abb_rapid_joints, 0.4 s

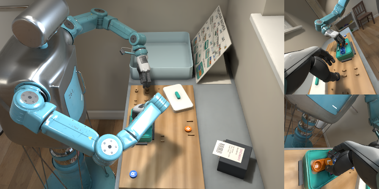R joints 68 19 -72 82 98 -83 -75, 417 -25 80, 0 0 -100, -66 75 0, 22, tips 14 29 124, 26 65 125, 6 65 125. L joints 53 69 -60 115 104 -43 -36, 421 198 129, 0 -25 -97, -42 88 -23, 36, tips 15 -22 124, 24 -72 125, 6 -72 125. Torso joints 308. Base. Camera 513 -891 1067, -7 73 -68, 100 5 -5
T_ROB_R: MoveAbsJ [68.1,19.5,-71.6,82.1,97.7,-83.1,-75.0], vmax, fine, tool0;
T_ROB_R: g_MoveTo 21.5;
T_ROB_R: Set_thumb [13.7,28.6,123.7];
T_ROB_R: Set_index [26.4,65.0,125.2];
T_ROB_R: Set_middle [6.3,65.3,124.6];
T_ROB_L: MoveAbsJ [52.8,68.6,-60.0,114.8,103.6,-43.1,-35.8], vmax, fine, tool0;
T_ROB_L: g_MoveTo 35.8;
T_ROB_L: Set_thumb [15.2,-21.5,124.4];
T_ROB_L: Set_index [24.2,-72.2,125.4];
T_ROB_L: Set_middle [6.4,-72.4,125.1];
Set_torso [307.9];
Set_base [0.0,0.0,0.0];

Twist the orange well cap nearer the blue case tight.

T_ROB_R: MoveAbsJ [64.8,28.2,-71.3,96.6,87.8,-67.5,-45.5], vmax, fine, tool0;
T_ROB_R: g_MoveTo 6.3;
T_ROB_R: Set_thumb [21.8,68.8,103.5];
T_ROB_R: Set_index [20.9,42.4,116.3];
T_ROB_R: Set_middle [5.6,46.2,116.1];
T_ROB_L: MoveAbsJ [52.9,68.7,-59.9,114.9,103.6,-43.3,-35.6], vmax, fine, tool0;
T_ROB_L: Set_thumb [15.3,-21.3,124.4];
T_ROB_L: Set_index [23.4,-72.4,125.1];
Set_torso [306.8];
Set_base [-0.1,-0.1,0.0];
